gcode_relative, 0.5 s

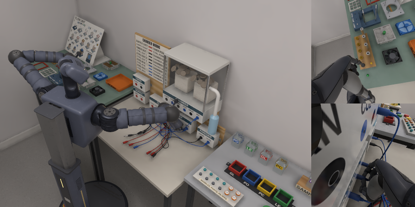R 570 -404 836, 45 4 -89, -27 -95 -18, 0, tips 15 37 106, 18 58 109, 7 45 63, -10 43 56, -22 42 50. L 411 341 1058, 18 -49 -85, 0 -87 50, 72, tips 15 12 123, 16 -106 124, 6 -44 74, -10 -40 66, -21 -39 60. Base. Camera -742 -964 2133, 69 40 -61, 51 -86 1

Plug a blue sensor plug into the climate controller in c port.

T1 G91 G1 X-9.3 Y0.6 Z0.2 A-0.1 B0.3 C-0.4 S0.0
T1 M100 (thumb) -3.3 -13.8 12.4
T1 M100 (index) -4.1 13.9 11.7
T1 M100 (middle) 0.0 -1.0 4.3
T1 M100 (ring) 0.1 -1.4 4.2
T1 M100 (little) 0.1 -1.5 3.2
T2 G91 G1 X0.0 Y0.0 Z0.0 A0.0 B0.0 C0.0 S71.6
M100 (base) 0.3 0.0 0.1
